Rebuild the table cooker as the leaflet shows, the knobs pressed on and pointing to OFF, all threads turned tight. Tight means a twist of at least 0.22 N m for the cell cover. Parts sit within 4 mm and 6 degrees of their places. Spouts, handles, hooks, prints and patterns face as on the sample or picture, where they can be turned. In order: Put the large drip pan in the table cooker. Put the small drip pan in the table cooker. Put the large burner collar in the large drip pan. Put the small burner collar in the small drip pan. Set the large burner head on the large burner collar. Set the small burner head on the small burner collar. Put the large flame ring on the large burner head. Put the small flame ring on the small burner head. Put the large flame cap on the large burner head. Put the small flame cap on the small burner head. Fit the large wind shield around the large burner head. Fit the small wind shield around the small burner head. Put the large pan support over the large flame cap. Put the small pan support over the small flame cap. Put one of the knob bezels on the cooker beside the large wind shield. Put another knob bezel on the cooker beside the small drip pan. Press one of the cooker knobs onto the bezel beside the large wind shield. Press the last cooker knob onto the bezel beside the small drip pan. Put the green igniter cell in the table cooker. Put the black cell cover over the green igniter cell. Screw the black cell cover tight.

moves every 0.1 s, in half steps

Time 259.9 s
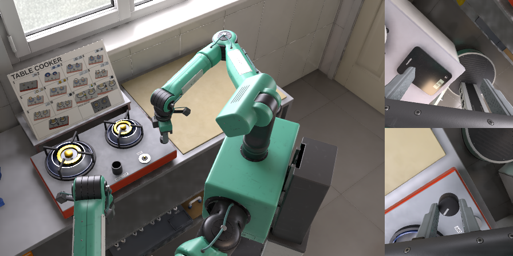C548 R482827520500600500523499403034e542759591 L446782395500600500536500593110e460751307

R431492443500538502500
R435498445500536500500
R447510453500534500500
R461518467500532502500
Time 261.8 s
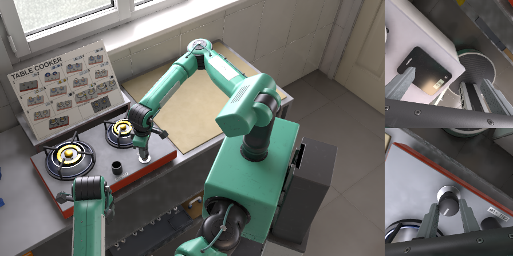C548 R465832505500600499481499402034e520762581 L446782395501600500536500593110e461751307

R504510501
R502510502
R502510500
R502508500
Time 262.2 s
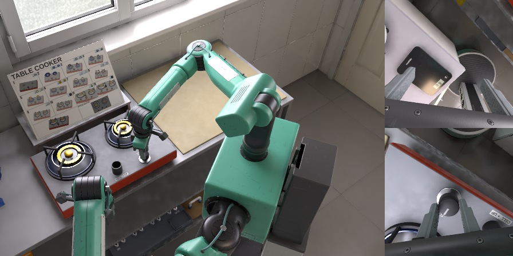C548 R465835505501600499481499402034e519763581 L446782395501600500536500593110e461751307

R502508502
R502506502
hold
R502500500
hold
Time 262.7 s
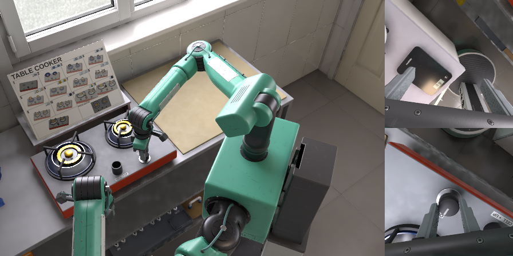C548 R465836506501600499481499402034e519764581 L446782395501600500536500593110e461751307

hold
R502508502
R502516502
R502516500
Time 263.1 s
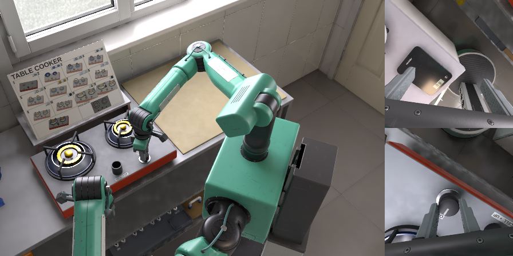C548 R465837506500600499481499402034e519765580 L446781395500600500536500593110e461751307

R502520500e495506497
R502526502e498508498
R502528502e498510498
R502530502
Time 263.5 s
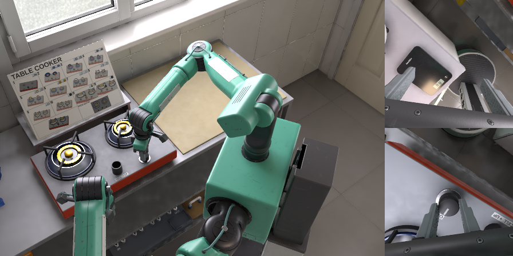C548 R465837505500600499481499402034e519764580 L446782395500600500536500593110e460751307

R502532502
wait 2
R502524502
R502516502
R502510502
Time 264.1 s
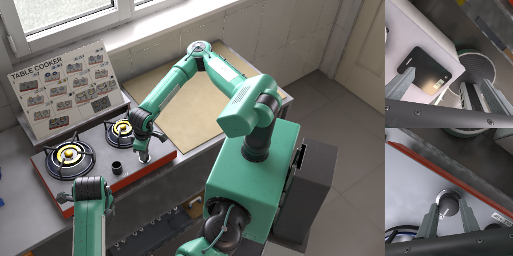C548 R465837505500600499481499402034e519764580 L446782395501600500536500593110e460752307

R502502502
R502498502
R502496500
R502494500
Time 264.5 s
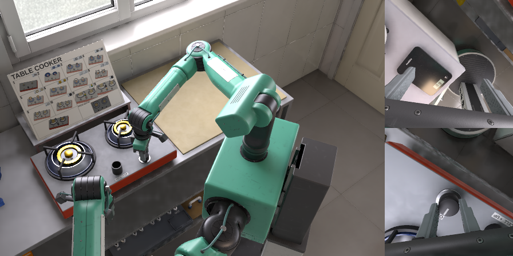C548 R465837505501600499481499402034e519764580 L445782395501600500535500593110e460751307

hold
hold
R502498500
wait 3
R502498500500500500513
hold
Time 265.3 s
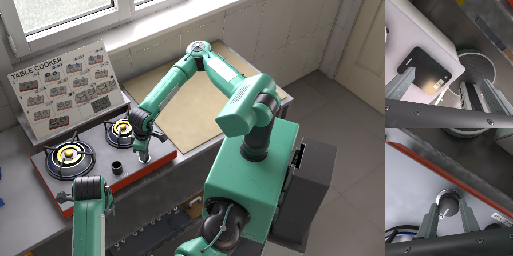C548 R465837505501600499481500402035e519764580 L445782395501600500536500593110e461751307

hold
hold
R505492503
R509474505
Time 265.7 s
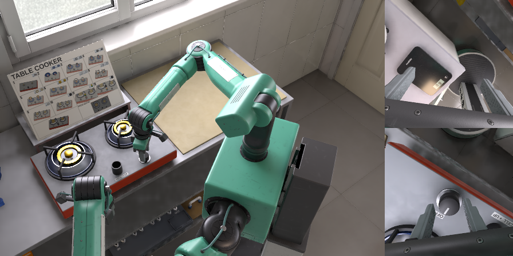C548 R465836506501600499481499402047e519764580 L445782395501600500536500593110e461751307

R516458512
R532458524
R550468539500496500500
R569482555500490500500
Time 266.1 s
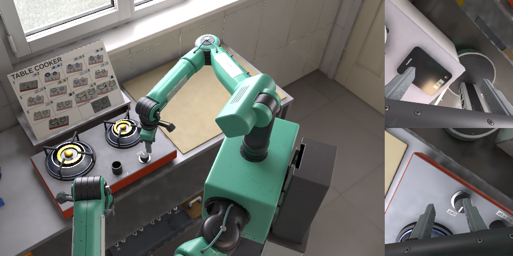C548 R473828512500600500484500401047e527760585 L445782395501600500536500593110e461751307

R582494565500488500500
R589502570500486500500
R587504568500486500500e618498535
R587506568500484498500e621498525
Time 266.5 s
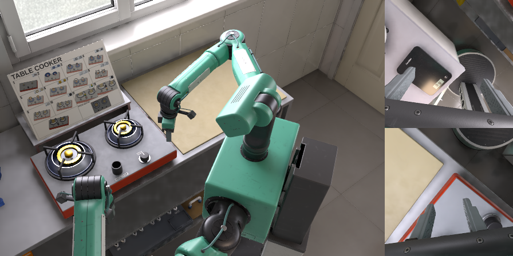C548 R491828528500600499494499400047e553760594 L446781395501600500536500593110e461751307

R585506569500484498500e628500518
R585504569500484500500e632502507
R585504569500484500500
R587506568500486500500
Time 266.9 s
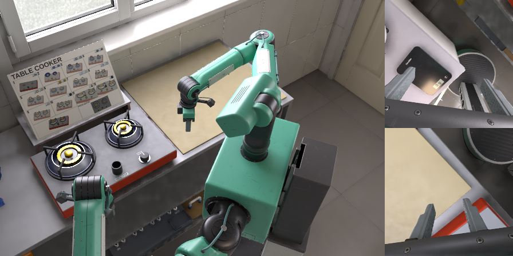C548 R510829544500600499507499400047e583760596 L446782395501600500536500593110e460751307

R585506569502486500500
R584504567502484498500
R586504566500484498500
R588504562500484500500
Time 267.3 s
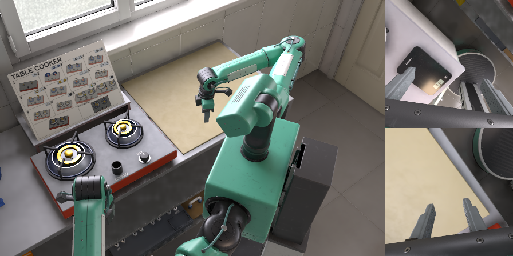C548 R529831559501600500518500402047e613760588 L446782395501600500536500593110e460751307

R591506560500484500500e618502434
R591506556500484500500e609506430
R591504556500484500500
R593504555502484500500
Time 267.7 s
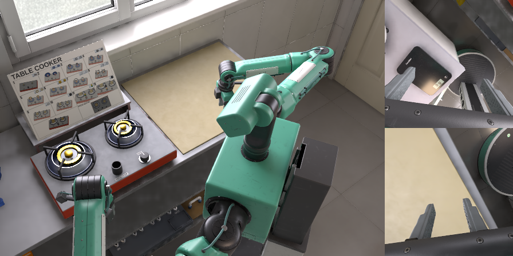C548 R549832572500600500530500405047e639761572 L446781395501600500536500593110e460751307

R593506553502484500500e576492426
R593504555500484500500e566498428
R591504556500486500500e555494431
R593504557502486500500e543492437
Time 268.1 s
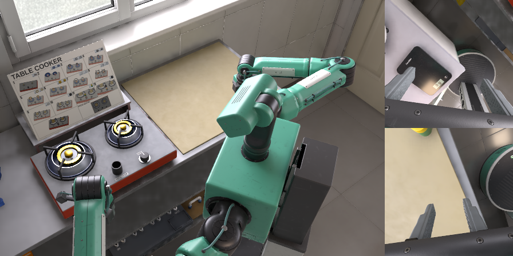C548 R569833585500600500541500409047e654759555 L446782395501600500536500593110e460752307

R591506558502484500500e535488446
R591506558500484500500e528490454
R587506554500484500500e523494460
R578512547502484500500e514500472
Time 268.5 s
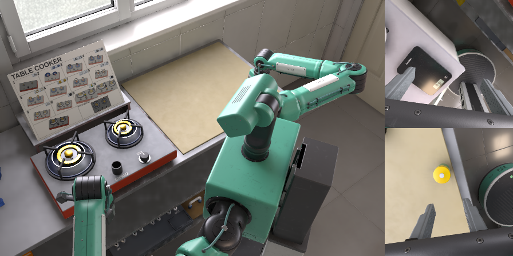C548 R589834598501600500551500414047e661757544 L446782395501600500536500593110e460751307

R560512538502486500500e508502483
R540512525502490500500
R522508513
R509502505500498500500
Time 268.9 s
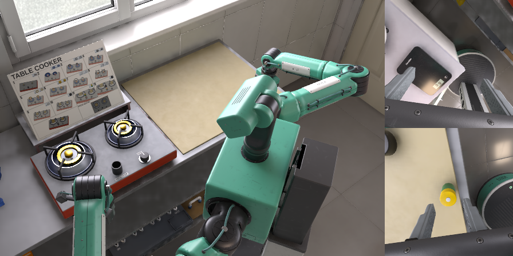C548 R596837603501600501557500418047e663757541 L446781395500600500536500593110e460752307

hold
hold
hold
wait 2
R499498496
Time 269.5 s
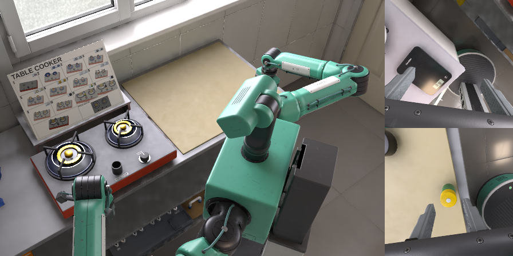C548 R596837603501600501557500418047e663757541 L446782395500600500536500593110e460752307

hold
hold
hold
R502510500500500498500
R502522500
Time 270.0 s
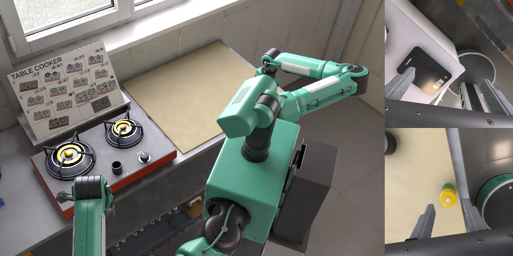C548 R596838603501600500557500418047e662757542 L446782395500600500536500593110e460752307

R502528500
R502528500
R502522500e499512504
R502514498
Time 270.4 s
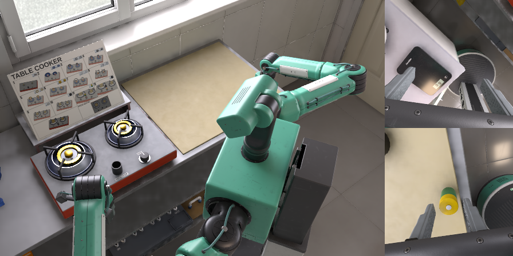C548 R596844603502600500557499418047e661759544 L446781395501600500536500593110e460752307

R502506498
hold
hold
R502498500502500500460
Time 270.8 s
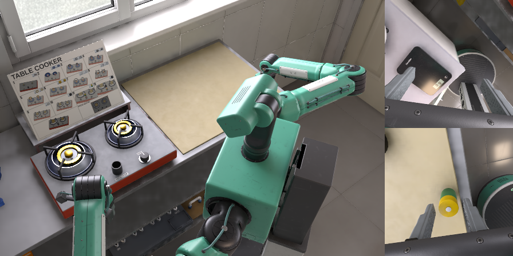C548 R596845603502600501557499418047e661759544 L446782395501600500536500593110e460752307

R502498498500500500460
R502498498500500500460
hold
hold
hold
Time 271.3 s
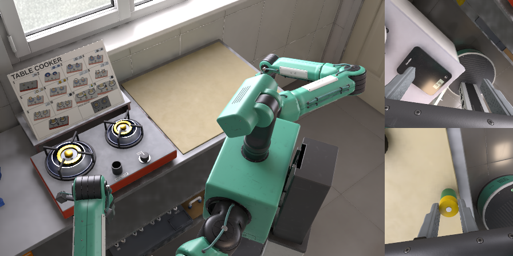C548 R596845603502600501557499418030e661759544 L446782395501600500536500593110e460752307

R495482495
R488464490
R473456478e502492498
R453458466e497498507
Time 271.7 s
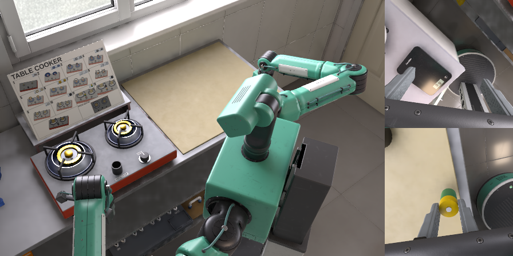C548 R592838600502600501557500418030e662757543 L446781395500600500536500593110e460751307

R433466453e487498522
R419476445e479500535
R413482444e474502544
R413484442e467506551
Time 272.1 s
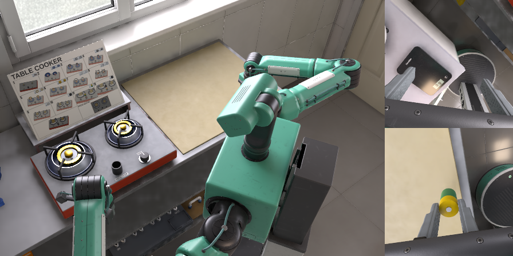C548 R573833588502600501557500418030e657757551 L446782395501600500536500593110e460751307

R415484442e460512556
R413482444e451510564
R413482444e440508571
R413482442e428506575
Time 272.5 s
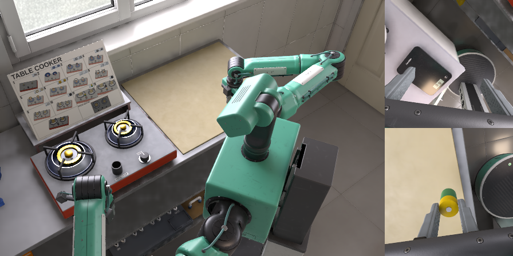C548 R556830577501600501557500418030e647759564 L446781395500600500536500593110e460751307

R413484442e418504576
R413484444e408506574
R413482442e397504573
R413482442500500500500e387504569
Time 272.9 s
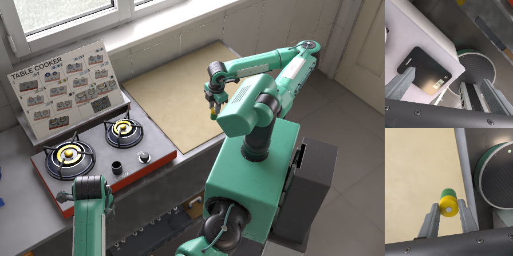C548 R536827564501600501557500418030e627760581 L446782395500600500536500593110e460752307

R414482440
R416482437
R418482435
R420484435
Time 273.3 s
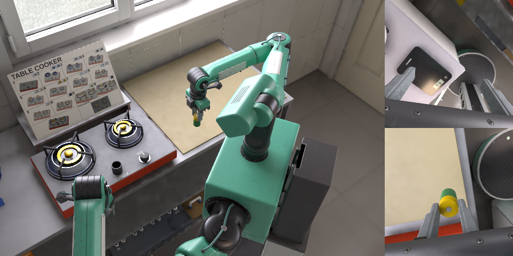C548 R515824548502600500557499418030e599760593 L446782395500600500536500593110e460752307

R420484435e364492526
R418482435e362488512
R418482435e365486501
R418484435
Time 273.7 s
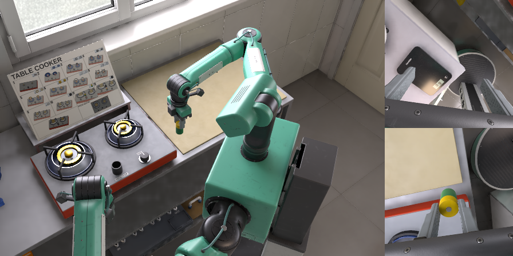C548 R496821534502600500557499418030e569758596 L446782395501600500536500593110e460751307

R418482437
R418482435
R418484437500500502500
R418484437
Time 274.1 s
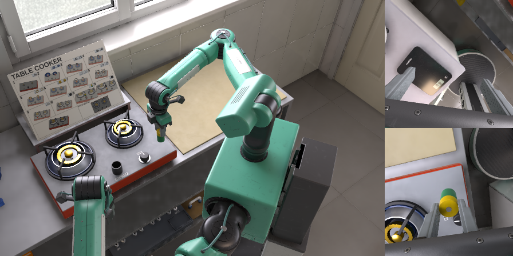C548 R478818519501600500557499418030e541756591 L445782395500600500536500593110e460752307

R418484437e394486455
R416484437
R416484437
R418486437
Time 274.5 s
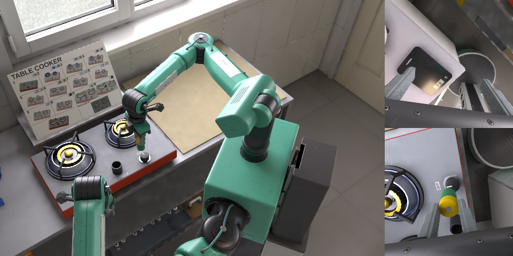C548 R461815507502600500557499418030e519754580 L445782395500600500536500593110e460752307

R416490439
R419494441
R430506449
R446518459
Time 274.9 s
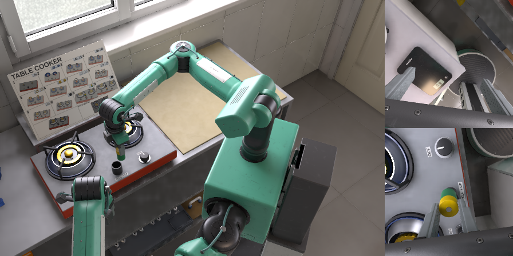C548 R442815492502600500557499418030e502754566 L445782395501600500536500593110e460752307

R466522475
R484518488
R496508499
R502502502
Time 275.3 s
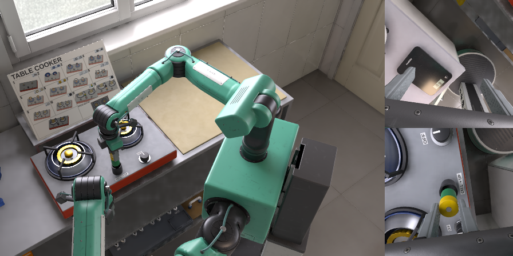C548 R438819490501600500557499418030e498757562 L445782395501600500536500593110e460752307

hold
hold
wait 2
R505498503
hold
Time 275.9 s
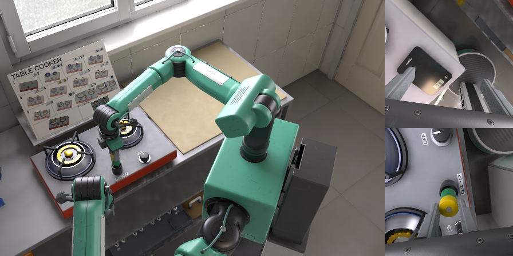C548 R438819490501600500557499418030e498757562 L445782395501600500536500593110e460752307

hold
hold
R504500501
R504504501498500500500
R502508502
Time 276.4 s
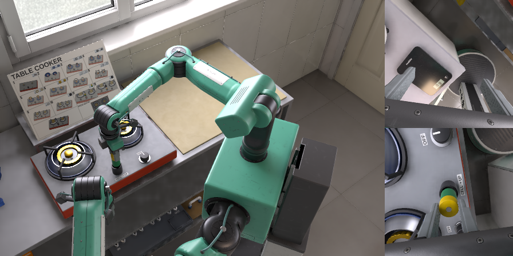C548 R439820490501600499557499418030e498757563 L445782395501600500536500593110e460752307

R502510502
R502510502
R502508502
R502508502
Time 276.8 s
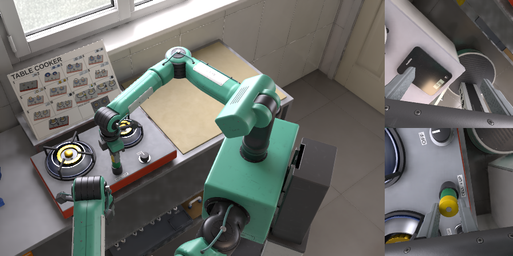C548 R438822490501600499557499418030e498759563 L445782395501600500536500593110e460752307

R504508501
R504508501
R502508502
R502510500
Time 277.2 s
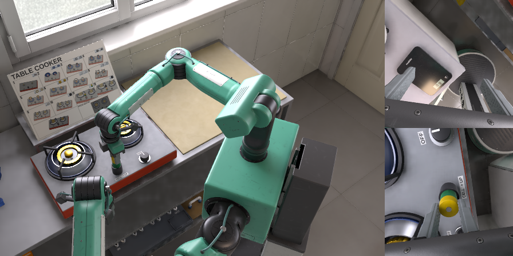C548 R439825490501600499557499418030e498760563 L445782395501600500536500593110e460752307

R502510500e495500495
R502510502
R502508502
R504510501
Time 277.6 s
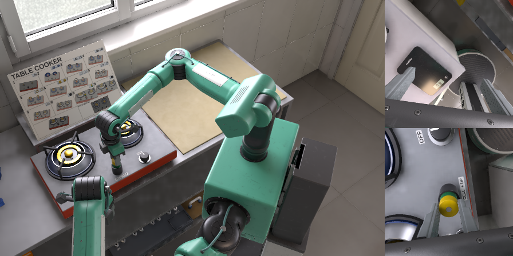C548 R439828490501600499557499418030e498760562 L445782395501600500536500593110e461751307

R502508502
R502508502
R502508500
R502510500
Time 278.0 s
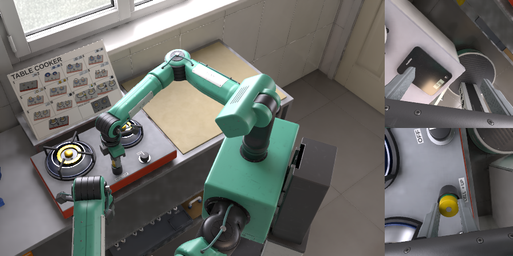C548 R439830490501600499557499418030e498762562 L445782395501600500536500593110e461751307

R502510502
R502508502
R502506502500500500513
R502504500
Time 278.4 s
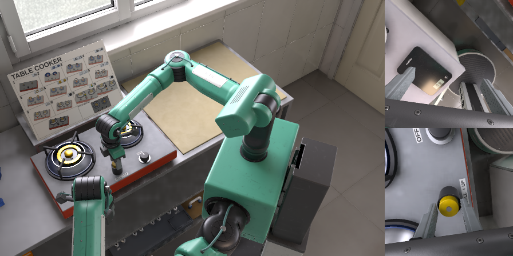C548 R439832490501600499557499418043e498763562 L445782395501600500536500593110e461751307

hold
hold
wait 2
R505480503
R509460507
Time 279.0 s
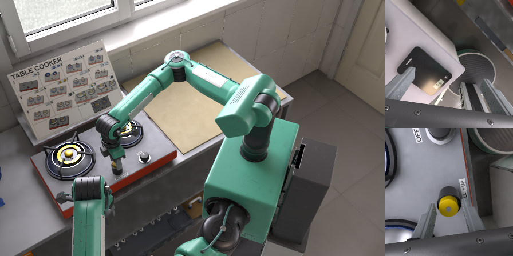C548 R439831490501600499557499418043e498762562 L445782395501600500536500593110e461751307

R518448516
R532448528500500500521
R553458547
R572472562500498500500
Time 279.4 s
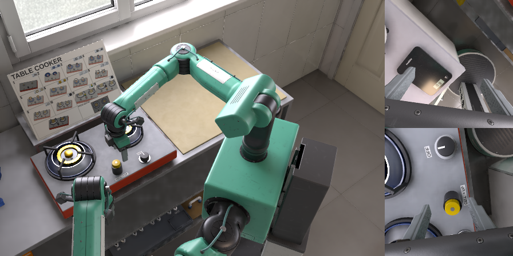C548 R445821496501600499557499418064e505757569 L445782395501600500536500593110e461751307

R579484569
R581490571500498498500
R581496571500498498500e587498556
R581500569500498500500e592494551
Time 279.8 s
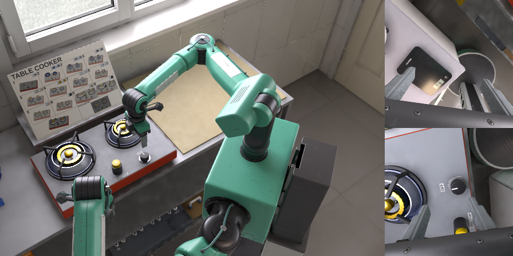C548 R462818512501600499558499419064e524756583 L446782395501600500536500593110e461751307

R583504571500498500500
R583508571500496498500
R581512571
R581514571
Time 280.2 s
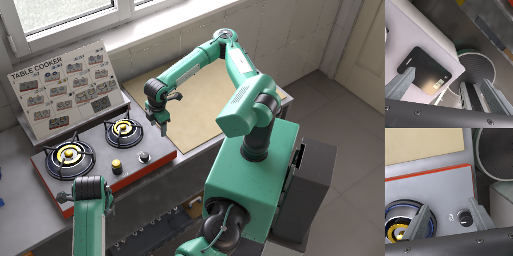C548 R480820528501600499560499420064e547757593 L446782395501600500536500593110e461752307

R581512569500498500500
R581512569
R581514569502498498500
R579514569502496498500
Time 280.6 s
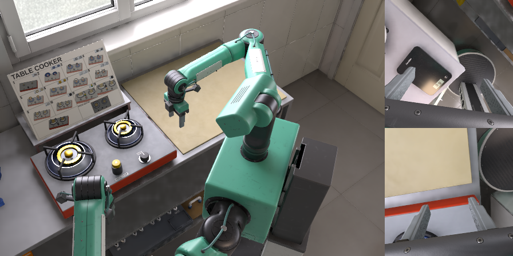C548 R498823544501600499561499421064e574760596 L446782395501600500536500593110e460752307

R579512569
R578512567500498500500
R580512567500498500500
R579512569500498500500
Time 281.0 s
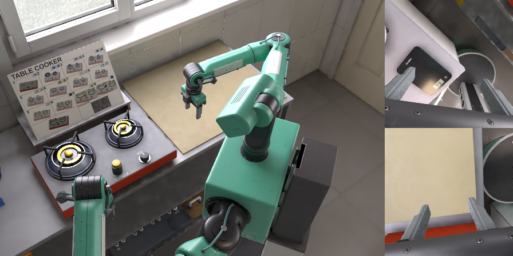C548 R515826560501600500563499422064e602760592 L446782395501600500536500593110e460752307

R579512569500498500500
R578512567500498500500e595502458 Le498500500
R578512567e588504455
R578512567502498500500e580502452
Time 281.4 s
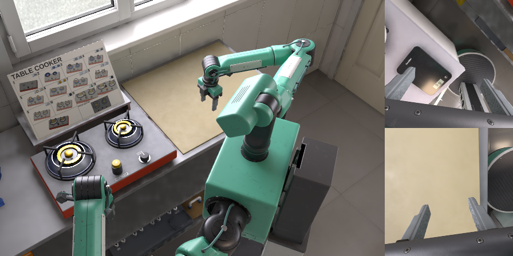C548 R532829575501600499564499423064e624760582 L446782395501600500536500593110e460752307

R578512567502496500500e572502451
R579512569
R579512569500498500500
R579512569
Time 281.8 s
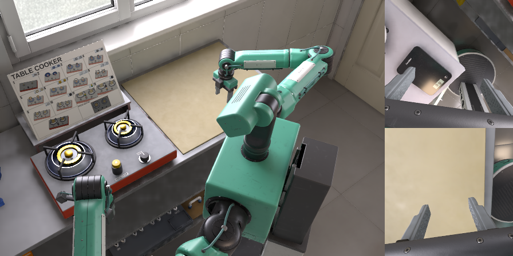C548 R549832591501600500566499425064e639760572 L446781395500600500536500593110e460752307

R579512569502498500500e541498464
R578512567e534502469
R581512569500498500500e528502470
R581512569500498500500e523500476
